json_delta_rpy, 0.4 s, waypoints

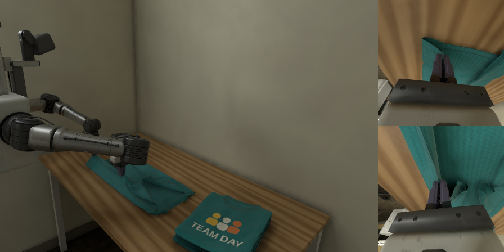R 432 -214 74, -2 0 -100, 99 -13 -2, 3. L 472 103 73, -2 1 -100, 99 -13 -2, 3. Base. Camera -271 -1211 690, 75 60 -29, 63 -77 3

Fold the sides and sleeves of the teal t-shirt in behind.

{"right": {"position": {"x": 20.4, "y": -4.1, "z": 11.3}, "rotation": {"roll": 0.6, "pitch": 3.6, "yaw": 0.0}, "grip": 0.04}, "left": {"position": {"x": 21.2, "y": -1.2, "z": 10.8}, "rotation": {"roll": 0.0, "pitch": 3.4, "yaw": 0.0}, "grip": 0.05}}
